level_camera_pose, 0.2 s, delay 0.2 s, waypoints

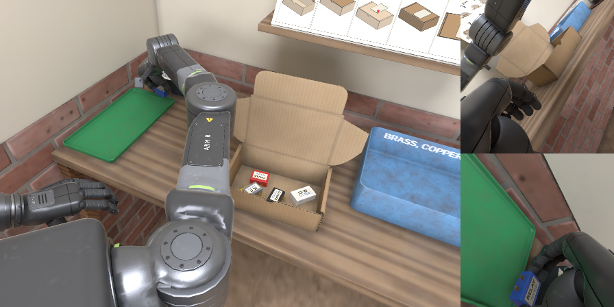R -203 554 903, 23 91 35, -83 0 55, 35, tips 15 11 124, 24 61 126, 6 61 126, -10 41 57, -22 41 52. L -245 552 394, 40 85 34, -81 50 -31, 60, tips 15 -10 125, 21 -84 125, 4 -84 125, -13 -85 121, -28 -87 109. Base. Camera 614, 3 68 74, 100 -4 0
R449639476523591535417500555035t500500500i500500500m500500500r500500500l500500500 L439638348540585534419550469060t500500500i500500500m500500500r500500500l500500500 B500500500

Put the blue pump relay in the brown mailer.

R447623473524590536417500555020t501517498i499492497m499492496r500502498 L439638348539585534419550469060i501499500
